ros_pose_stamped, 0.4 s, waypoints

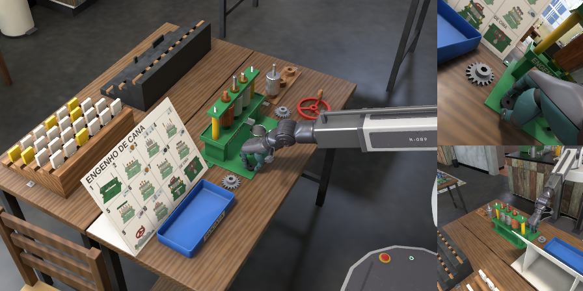R 710 97 22, 0 0 -100, 100 -3 0, 21, tips 15 28 122, 24 65 123, 7 64 123, -7 29 64, -17 31 56. Base. Camera 215 1208 1324, 35 -62 -70, -87 -49 0
pose: {position: {x: 0.7095, y: 0.0974, z: 0.0218}, orientation: {x: 0.718, y: 0.696, z: -0.001, w: 0.000}}
gripper: {position: 0.0212}
thumb: {thumb_x: 0.0151, thumb_y: 0.0281, thumb_z: 0.1223}
index: {index_x: 0.0239, index_y: 0.0651, index_z: 0.1232}
middle: {middle_x: 0.0066, middle_y: 0.0636, middle_z: 0.1229}
ring: {ring_x: -0.0075, ring_y: 0.0290, ring_z: 0.0642}
little: {little_x: -0.0168, little_y: 0.0307, little_z: 0.0563}
base: {forward: 0.0000, left: 0.0000, turn_left: 0.000}

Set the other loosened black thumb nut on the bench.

pose: {position: {x: 0.7096, y: 0.0974, z: 0.0219}, orientation: {x: 0.713, y: 0.702, z: -0.003, w: 0.000}}
gripper: {position: 0.0229}
thumb: {thumb_x: 0.0151, thumb_y: 0.0271, thumb_z: 0.1223}
index: {index_x: 0.0231, index_y: 0.0655, index_z: 0.1233}
middle: {middle_x: 0.0067, middle_y: 0.0647, middle_z: 0.1229}
ring: {ring_x: -0.0075, ring_y: 0.0290, ring_z: 0.0652}
little: {little_x: -0.0158, little_y: 0.0307, little_z: 0.0566}
